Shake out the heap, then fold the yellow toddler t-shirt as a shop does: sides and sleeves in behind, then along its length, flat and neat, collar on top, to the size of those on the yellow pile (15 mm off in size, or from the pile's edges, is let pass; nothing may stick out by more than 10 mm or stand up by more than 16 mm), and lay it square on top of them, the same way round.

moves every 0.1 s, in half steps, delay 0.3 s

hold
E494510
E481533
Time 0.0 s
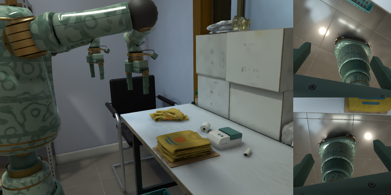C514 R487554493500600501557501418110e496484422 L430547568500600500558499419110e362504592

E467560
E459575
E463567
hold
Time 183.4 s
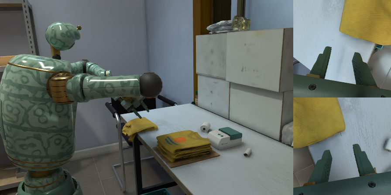C514 R492594538549581533578443525040e499541456 L472594590558581508425557467040e395538641

B492505491
B480512478
B469519466
B464524459
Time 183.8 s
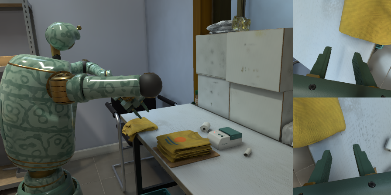C514 R492595538549581533578443525040e499540456 L472594590557582508424557467040e395538641

B466523461
B474517470
B487508485
hold
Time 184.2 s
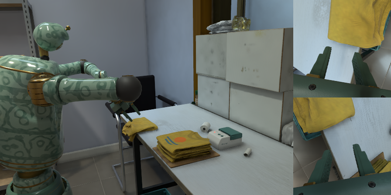C514 R481594528551581529580443518040e481540446 L466593581558581503422557474040e393537639

hold
hold
hold
hold
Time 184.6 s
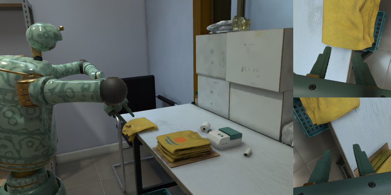C514 R474595522553581526581443513040e469540440 L462594576558582500420557478040e393538638

hold
R497502503501498496508 L494502500501500496508
R491504507501496492516 L488506498504500491516
R482512513501492485500 L480512497508498486500
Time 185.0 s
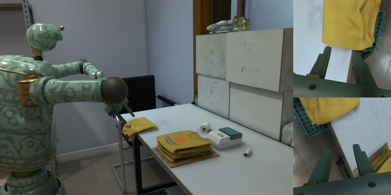C514 R474594522553581526581443514040e470540440 L462594576558581500420557478040e393538638

R480518520502490477508 L472518496510498480508
R476522523504488474500 L466522493511498476500
R471522525505486470508 L464524495513496473508
R468524527504484467500 L462526492514496469500
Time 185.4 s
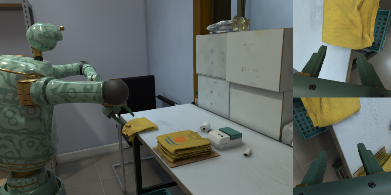C514 R472596524558576529575436516064e470542442 L459596576564577504425563480064e392540638

R470528527504482467508 L465526491514496469508
R474528522504484467500 L469526490513496471500
R476528517505486470504e492546533 L476526491511496472504e504568478
R480530514508492473500e487548529 L483530489509498471500e502562477
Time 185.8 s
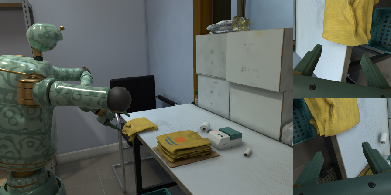C514 R466602530570560538556420522080e471551452 L451602574578561512441579486080e392550637

R483534511512498475504e483560523 L488534487507500471504
R484538509516500476500e477566521 L490540486507500471500
R485544507516500474504e473566520 L493544485507500471504
R487546506516500474500 L493544485505500470500
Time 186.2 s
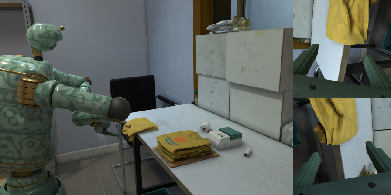C514 R461608534578542547536409522088e469562459 L446608572589542518459591492088e393565633

R485544505516500474504 L493542485504500472504
R485540505513500477500e463562501 L495538485506500474500
R489534502512500481504e464556495 L494534487504500478504
R491524501508500486500e474538494 L495526490504500484500
